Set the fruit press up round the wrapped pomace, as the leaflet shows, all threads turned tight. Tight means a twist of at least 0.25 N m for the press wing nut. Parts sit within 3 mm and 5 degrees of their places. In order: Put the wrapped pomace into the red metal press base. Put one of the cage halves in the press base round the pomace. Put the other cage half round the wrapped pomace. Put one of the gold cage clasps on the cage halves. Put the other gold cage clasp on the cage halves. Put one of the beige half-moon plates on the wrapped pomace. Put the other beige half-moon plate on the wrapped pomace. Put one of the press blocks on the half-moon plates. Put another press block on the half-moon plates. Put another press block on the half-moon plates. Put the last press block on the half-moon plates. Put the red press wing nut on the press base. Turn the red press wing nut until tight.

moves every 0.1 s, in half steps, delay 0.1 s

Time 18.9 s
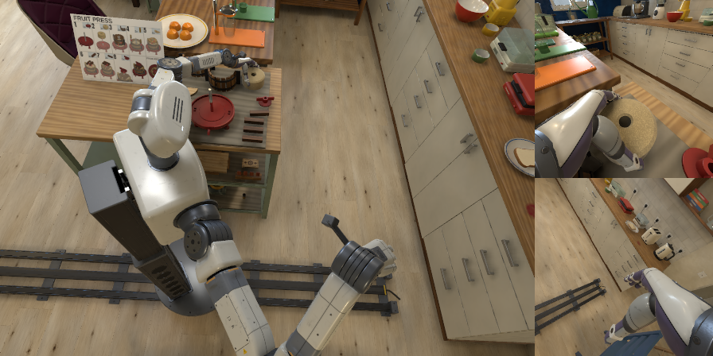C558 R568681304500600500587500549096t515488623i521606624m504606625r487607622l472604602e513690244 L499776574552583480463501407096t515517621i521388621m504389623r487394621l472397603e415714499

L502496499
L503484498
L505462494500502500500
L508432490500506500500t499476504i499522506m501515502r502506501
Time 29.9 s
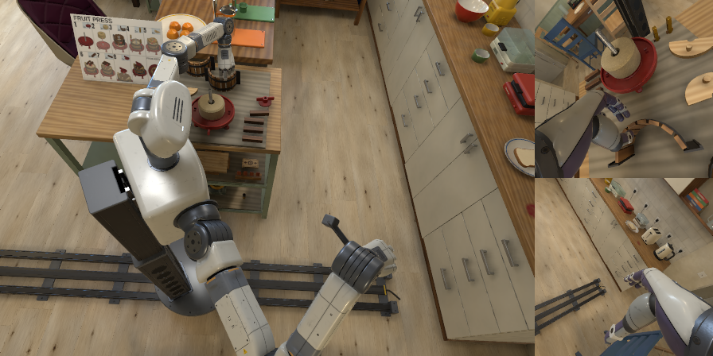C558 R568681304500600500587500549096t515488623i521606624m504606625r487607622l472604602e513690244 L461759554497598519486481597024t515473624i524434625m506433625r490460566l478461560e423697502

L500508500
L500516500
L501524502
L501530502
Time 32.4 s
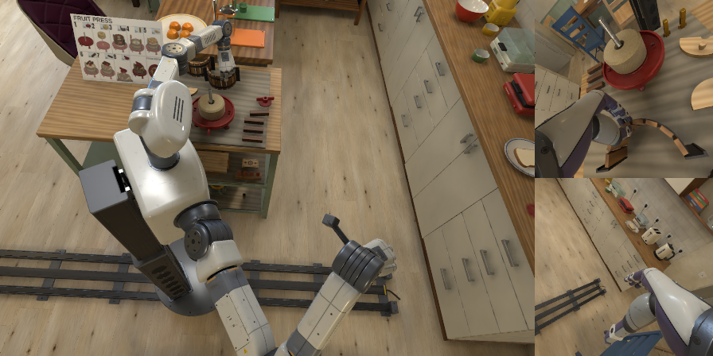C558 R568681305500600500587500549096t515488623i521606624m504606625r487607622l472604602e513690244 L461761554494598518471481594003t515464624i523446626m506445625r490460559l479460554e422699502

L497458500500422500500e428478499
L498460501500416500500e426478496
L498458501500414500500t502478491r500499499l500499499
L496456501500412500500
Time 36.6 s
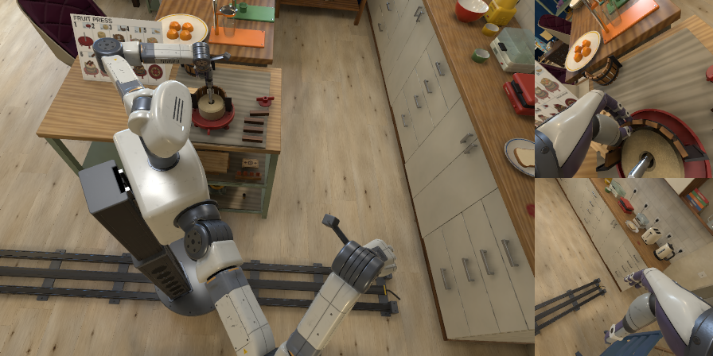C558 R568681305500600500587500549096t515488623i521606624m504606625r487607622l472604602e513690244 L449750523508598479519478404003t515464624i524446626m505445625r490457555l478458551e370688487

L500510500
L500508500
hold
hold
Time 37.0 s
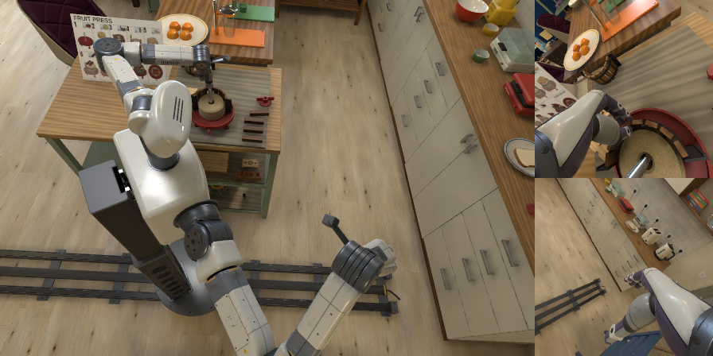C558 R568681304500600500587500549096t515488623i521606624m504606625r487607622l472604602e513690244 L449752523508598479519478404003t515464624i524446626m505445625r490457555l478458551e370688487

hold
L500502500500500500500t502482493i498509496m500506497
Lt501494498i499503499m500502499
Lt500501500i500499500m500499500
Lt500503500i500497500m500497500
Lt500505500i500495500m500495500
Lt501510500i501486499m500488500r500502504l501501504
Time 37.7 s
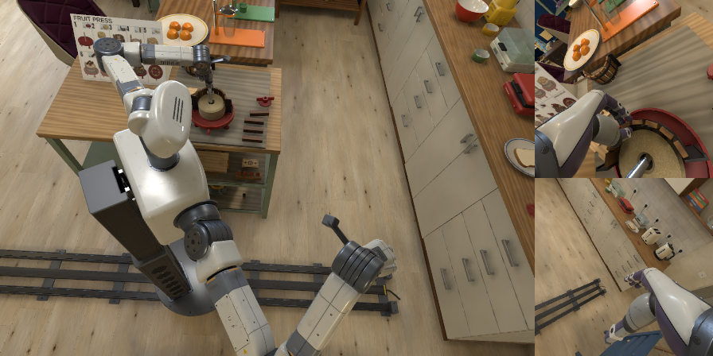C558 R568681304500600500587500549096t515488623i521606624m504606625r487607622l472604602e513690244 L449752523508598479519478404009t514467624i524443626m505442625r490457555l478458551e370688487

Lt501507500i500489500m500491501r500501503l500501503
Lt500503500i500493500r500502507l501502506
Li499499500m501499500r500501504l500501503
Lt500499500
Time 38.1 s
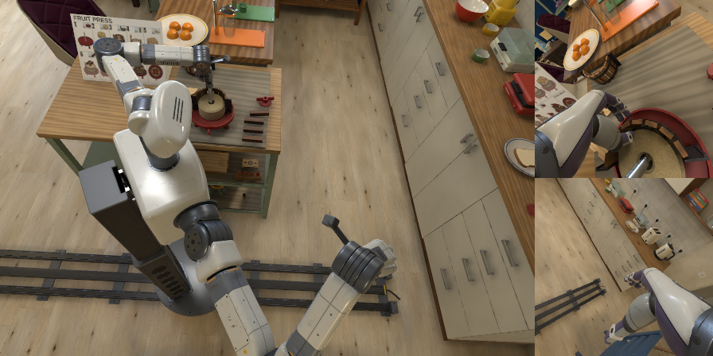C558 R568681304500600500587500549096t515488623i521606624m504606625r487607622l472604602e513690244 L449752523508598479519478404025t515473624i524433626m506433626r490459562l478461556e370688487

Lr500500502l500500502
L500498500r500500502
L500494500r500500502
L500484500r500500502l501500502
L500474503r500500502
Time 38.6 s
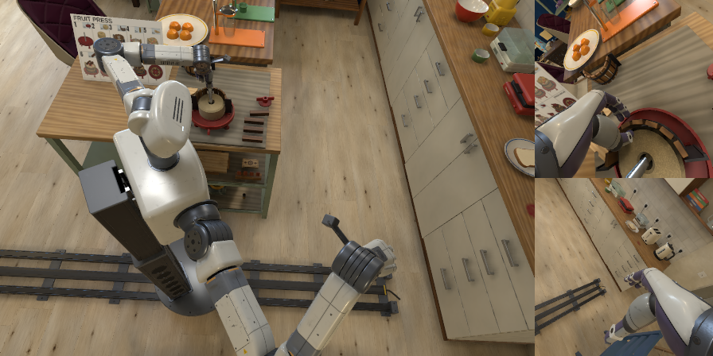C558 R568681304500600500587500549096t515488623i521606624m504606625r487607622l472604602e513690244 L449751523508598479519478404025t515473624i524433625m506433625r490459564l478461558e370688487

L493468515506504501500
L481468533511508502500
L469472556517512503500
L458482579522518504500
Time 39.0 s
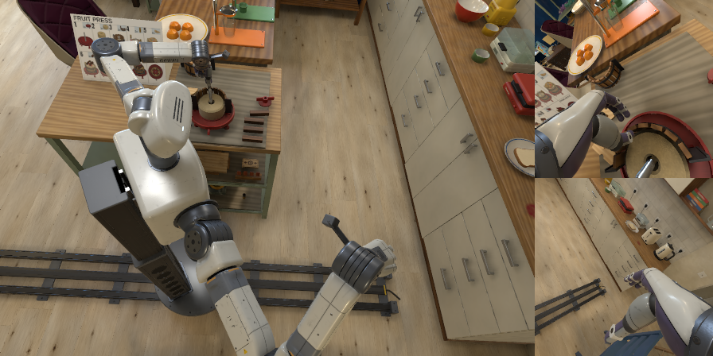C558 R568681304500600500587500549096t515488623i521606624m504606625r487607622l472604602e513690244 L447745527506598484516483403025t515473624i524433625m506433625r490459566l479461559e367687485

L449490597525520504500e471502479
L444498605527522503500
L442506609530522501500
L442514609530522501500
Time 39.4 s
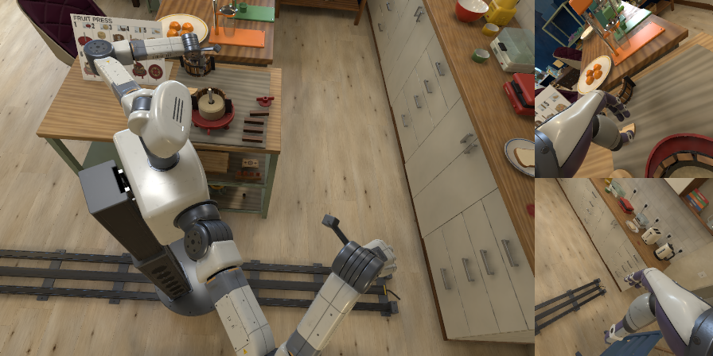C558 R568681304500600500587500549096t515488623i521606624m504606625r487607622l472604602e513690244 L436743546502600499502499400025t515473624i524433625m506433625r490459566l479461559e362687481

L443524606532522500500
L445536602530522498500
L451550593530522498500
L459558578527520496500
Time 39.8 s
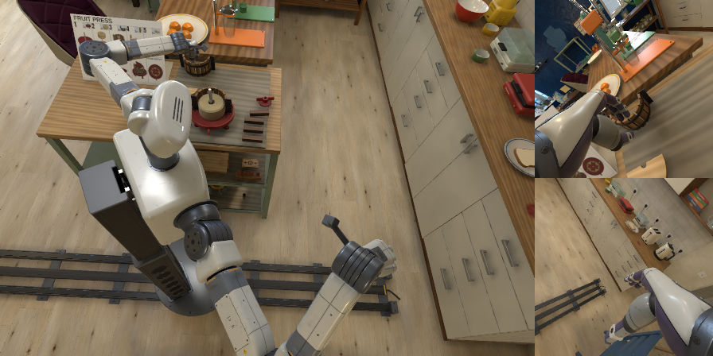C558 R568681304500600500587500549096t515488623i521606624m504606625r487607622l472604602e513690244 L425749568503598519487519403025t515473624i524433625m506433625r490459566l479461559e361686480

L471554557522516497500
L483542534515510497500
L494526516509506499500
hold
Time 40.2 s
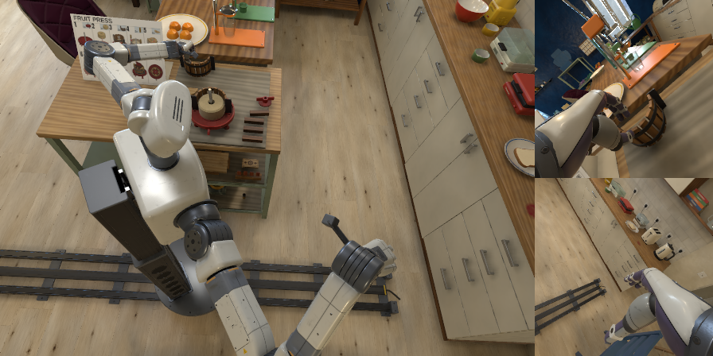C558 R568681305500600500587500549096t515488623i521606624m504606625r487607622l472604602e513690244 L420758578507595531478532408025t515473624i524433625m506433625r490459566l479461559e363688482

L498502501
hold
hold
L500504500
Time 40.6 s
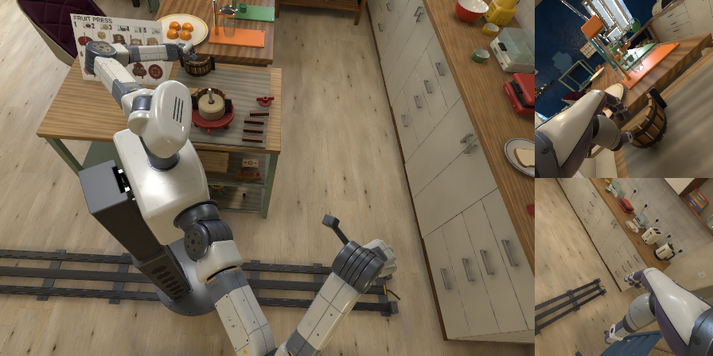C558 R568681304500600500587500549096t515488623i521606624m504606625r487607622l472604602e513690244 L420759579507594532478533408025t515473624i524433625m506433625r490459566l479461559e363688482

L500508500
L502516499
L503524500
L501530502
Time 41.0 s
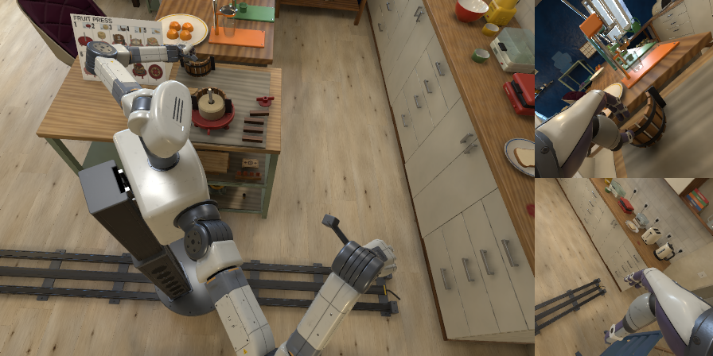C558 R568681304500600500587500549096t515488623i521606624m504606625r487607622l472604602e513690244 L420761579507594532478533408025t515473624i524433625m506433625r490459566l479461559e363688482

L501530502t500495500i500505500m500505500
L500524500
L499514498t500495500i500505500
Lt500495500i500505500m500505500
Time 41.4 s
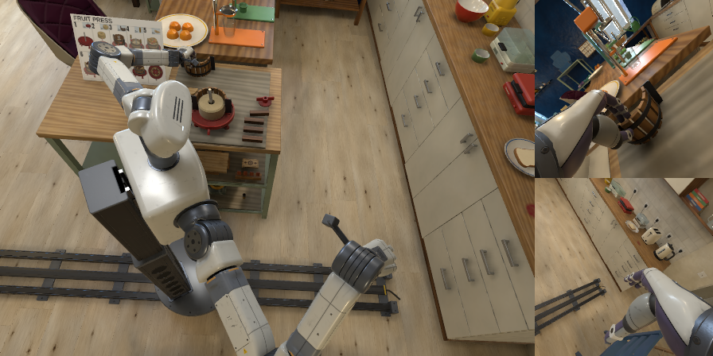C558 R568681305500600500587500549096t515488623i521606624m504606625r487607622l472604602e513690244 L420766579507594532478533408016t515469624i524438625m506438625r490459566l479461559e365690484

Lt500496500i500505500m500505500
Lt500496500i500505500m500505500
L501500502t500495500i500506500m500502500
Lt500495500i500500499m500499500
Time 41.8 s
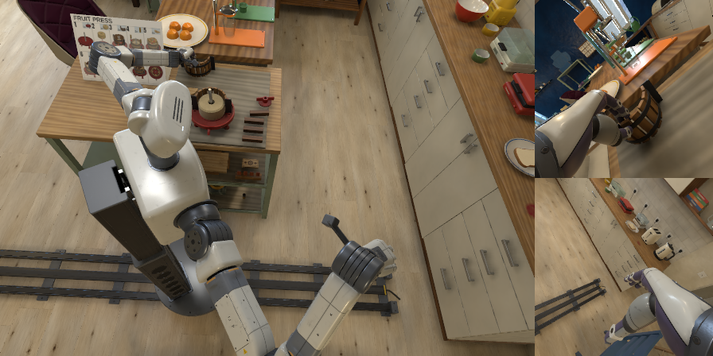C558 R568681304500600500587500549096t515488623i521606624m504606625r487607622l472604602e513690244 L420766579507594532478533408007t515464625i524442626m507442626r490459566l479461559e365690484

Lt500496499i499503499m500503499
Lt501488495i498507497m499507497r500500498l500500498
Lt502481492i498512496m499511495r500500497
Lt503479491i498513495m499511495l501500497
Lt503479491r500500497
Lr500500497l501499498
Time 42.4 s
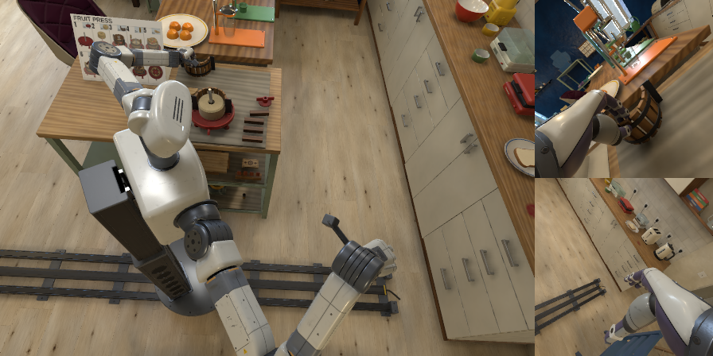C558 R568681305500600500587500549096t515488623i521606624m504606625r487607622l472604602e513690244 L420766579507595532478533408003t515462624i524444625m506443625r490460563l479461557e365690484

L500498500l501500498
L500492500i497512495r500500497l500500498
L502482496e490500492
L505466489500502500500r500499497l500500498e482498485
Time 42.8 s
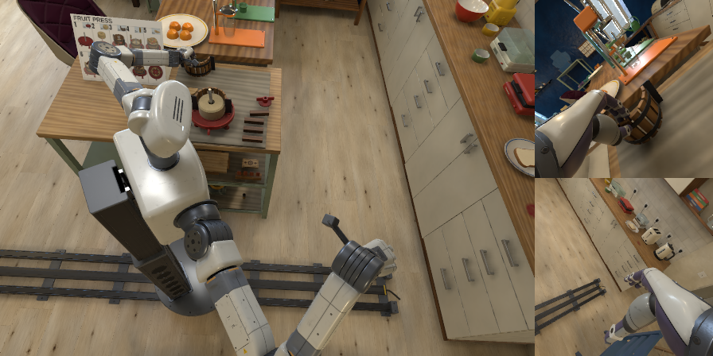C558 R568681305500600500587500549096t515488623i521606624m504606625r487607622l472604602e513690244 L420766579507595532478533408003t515462624i524444625m506443625r490460560l479460554e365690484

L513452474502504499500
L525436456502506499500m499511495r500499498l500499498
L543434436502508499500
L561434420499512498500
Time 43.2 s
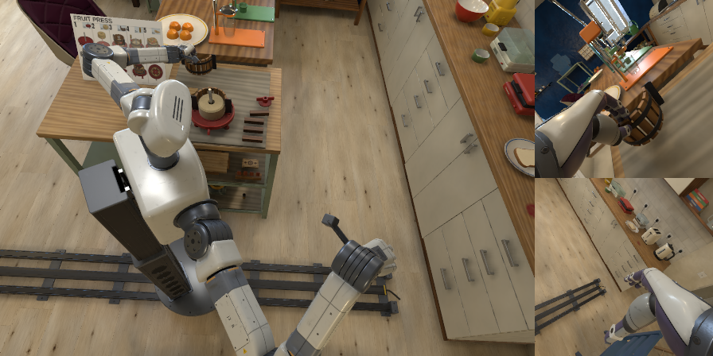C558 R568681305500600500587500549096t515488623i521606624m504606625r487607622l472604602e513690244 L425754571509594532475533409003t515462624i524444625m506443625r490459557l478460552e359688478

L576442413499512498500r500499499l500499499
L584446411500512500500
L589452415500512500500
L595456416500514500500e515508514
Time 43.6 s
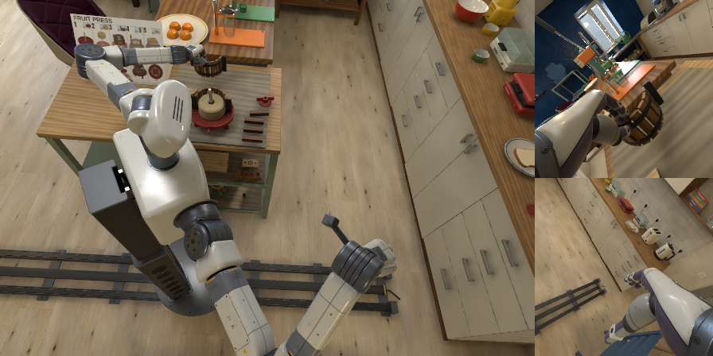C558 R568681305500600500587500549096t515488623i521606624m504606625r487607622l472604602e513690244 L441744554511594531467533412003t515462624i524444625m506444625r490458556l478459551e357686476

L599458415500514497500
L599460418500514497500
L600462423500512500500
L602466423500514500500
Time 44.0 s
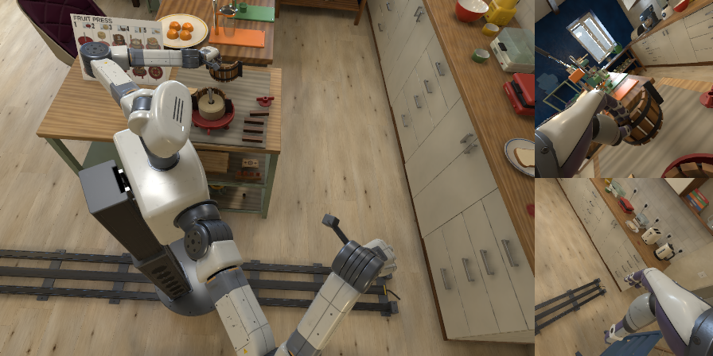C558 R568681305500600500587500549096t515488623i521606624m504606625r487607622l472604602e513690244 L461736539515594530460534415003t515462624i524444625m506443625r490458556l478459551e363688482

L605466424500514500500
L605468426500514497500
L609468426500514497500
L610470427502514499500
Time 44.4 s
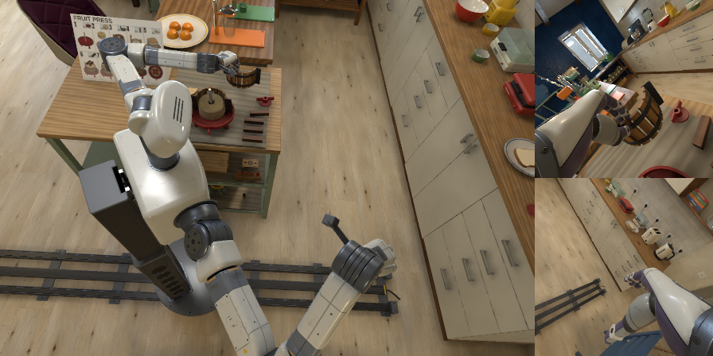C558 R568681305500600500587500549096t515488623i521606624m504606625r487607622l472604602e513690244 L482730524518594529452534419003t515462624i524444625m506444625r490458556l478459551e378690492

L610472430500514500500
Re502500499 L613474431500516500500e612500538
L613476435500516497500e615494532
L617478440500516497500
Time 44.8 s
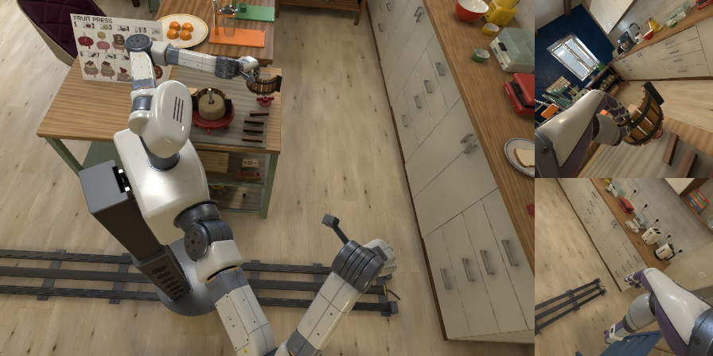C558 R568681305500600500587500549096t515488623i521606624m504606625r487607622l472604602e513690244 L502726512521594527445534424003t515462624i524444625m506444625r490458556l478459551e393691499

L610484447500514497500
L603486455502514499500
L581490465502512499500
L557492477
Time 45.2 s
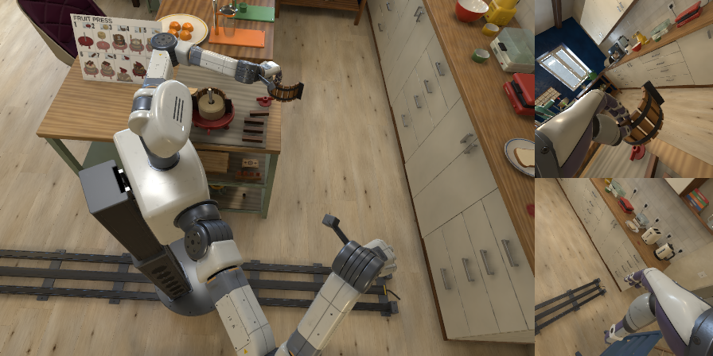C558 R568681305500600500587500549096t515488623i521606624m504606625r487607622l472604602e513690244 L524723503524594525438535430003t515462624i524444625m506443625r490458556l478459551e416690502

L529496489499504498500
L511496495
hold
hold
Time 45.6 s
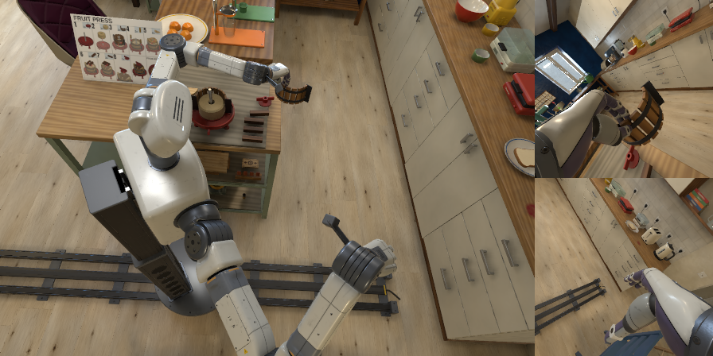C558 R568681305500600500587500549096t515488623i521606624m504606625r487607622l472604602e513690244 L530722500525594524436534431003t515462624i524444625m506444625r490458556l478459551e424690502

L498498501502500499500
hold
hold
hold
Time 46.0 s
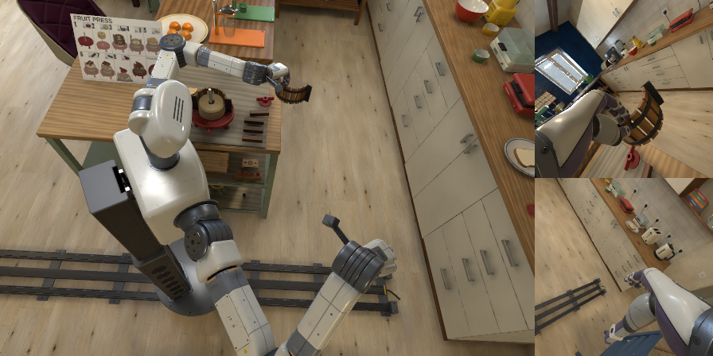C558 R568681305500600500587500549096t515488623i521606624m504606625r487607622l472604602e513690244 L530722501525594524436535431003t515462624i524444625m506443626r490458556l478459551e423690502

B500500505
B500500513
B500500523
B500500533
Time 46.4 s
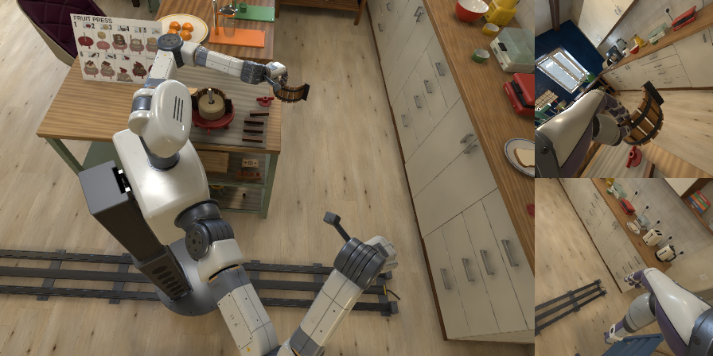C558 R569681308500600500586500551096t515488623i521606624m504606625r487607622l472604602e515690245 L526722503524594525438535430003t515462624i524444625m506443625r490458556l478459551e421690502

B500500543
Lt502480492i497513495m500511494r499499499 B500500551
B500500558
B500500565
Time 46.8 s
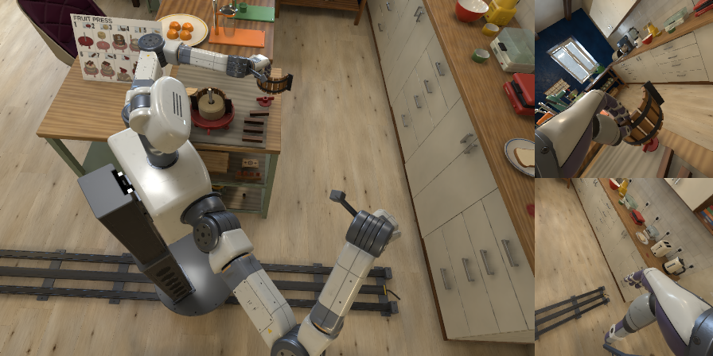C558 R575681329500600500578500563096t515488623i521606624m504606625r487607622l472604602e532690260 L503722516520594529449535421003t515462624i524444625m507444625r490457556l478459551e399690499

B500500570
B500500576
B500500580
B500500583
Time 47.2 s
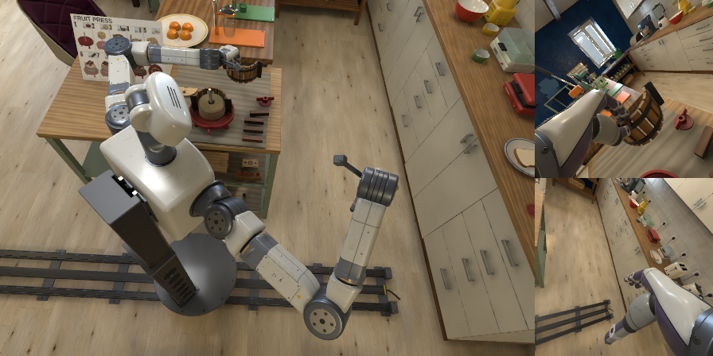C558 R579681357500600500564500576096t515488623i521606624m504606625r487607622l472604602e547690277 L473722527515594532465535413003t515462624i523444625m507444625r490457556l478458551e377690492

B500500584
B500500585
B500500584
B500500584
